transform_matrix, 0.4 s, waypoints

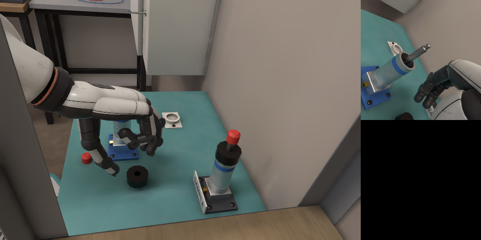R 611 -221 75, 28 -11 -95, 75 65 14, 58, tips 21 27 176, 33 106 178, 9 106 177, -14 57 94, -30 55 85. Camera 663 -579 450, 8 79 -61, 99 -2 11
matrix: -0.603 0.747 0.280 0.611 0.753 0.649 -0.110 -0.221 -0.264 0.144 -0.954 0.075; gripper: 0.058; thumb: 0.021 0.027 0.176; index: 0.033 0.106 0.178; middle: 0.009 0.106 0.177; ring: -0.014 0.057 0.094; little: -0.030 0.055 0.085

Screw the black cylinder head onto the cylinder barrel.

matrix: -0.644 0.765 0.011 0.627 0.765 0.644 0.000 -0.226 -0.007 0.009 -1.000 0.026; gripper: 0.059; thumb: 0.021 0.026 0.176; index: 0.033 0.107 0.178; little: -0.030 0.056 0.085
